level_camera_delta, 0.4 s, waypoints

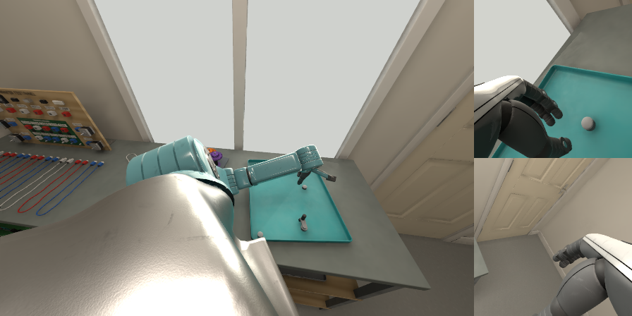R 408 71 -62, 0 100 0, 95 0 32, 96, tips 15 -12 123, 21 106 124, 4 106 125. L 273 518 451, -1 100 0, -41 0 -91, 28, tips 15 -25 125, 24 -69 125, 7 -68 126. Base. Head 71 42. Camera 577, 0 66 75, 100 0 0

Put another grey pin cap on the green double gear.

R499500500 L528523488499501499501t500500500i500499500m500500500 B500500500
